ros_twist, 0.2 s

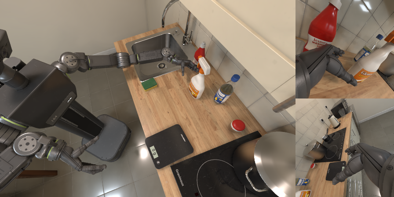R 497 -84 297, 57 72 -40, 63 -70 -35, 81, tips 13 -10 103, 18 89 104, 3 90 105, -11 90 102, -24 88 86. L 659 543 87, 65 -71 -27, -73 -68 0, 81, tips 13 10 103, 18 -89 104, 3 -90 105, -11 -90 102, -24 -88 86. Camera 717 -41 773, -29 39 -87, 90 43 -10

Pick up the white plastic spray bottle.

right_twist: {linear: {x: 0.000, y: 0.000, z: 0.000}, angular: {x: 0.00, y: 0.00, z: 0.00}}
right_gripper: {position: 0.081}
right_thumb: {thumb_x: 0.000, thumb_y: 0.000, thumb_z: 0.000}
right_index: {index_x: 0.000, index_y: 0.000, index_z: 0.000}
right_middle: {middle_x: 0.000, middle_y: 0.000, middle_z: 0.000}
right_ring: {ring_x: 0.000, ring_y: 0.000, ring_z: 0.000}
right_little: {little_x: 0.000, little_y: 0.000, little_z: 0.000}
left_twist: {linear: {x: 0.015, y: -0.016, z: -0.001}, angular: {x: 0.00, y: 0.00, z: 0.00}}
left_gripper: {position: 0.081}
left_thumb: {thumb_x: 0.000, thumb_y: 0.000, thumb_z: 0.000}
left_index: {index_x: 0.000, index_y: 0.000, index_z: 0.000}
left_middle: {middle_x: 0.000, middle_y: 0.000, middle_z: 0.000}
left_ring: {ring_x: 0.000, ring_y: 0.000, ring_z: 0.000}
left_little: {little_x: 0.000, little_y: 0.000, little_z: 0.000}
